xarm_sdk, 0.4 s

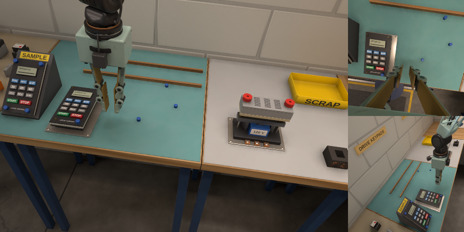R 569 -217 95, 0 2 -100, 0 -100 -2, 25. Camera -35 -448 669, 71 5 -70, 13 -99 6
arm.set_servo_cartesian([568.6, -217.1, 95.3, -179.0, 0.2, 0.2])
arm.set_gripper_position(123)

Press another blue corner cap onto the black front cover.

arm.set_servo_cartesian([603.3, -288.2, 62.3, -180.0, -0.1, 0.2])
